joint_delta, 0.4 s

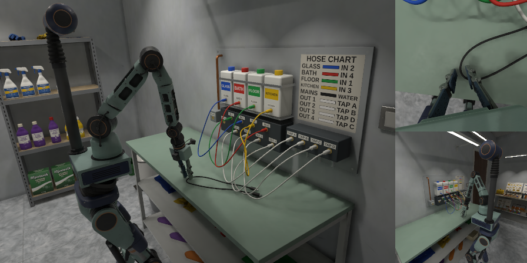R joints 33 38 18 137 27 -4 -66, 398 -66 29, 22 8 -97, 33 -94 -1, 28. Torso joints 400. Base. Camera -203 -1215 700, 48 82 -32, 85 -53 -6

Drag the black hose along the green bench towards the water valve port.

R505505503500497495499472 B500500500
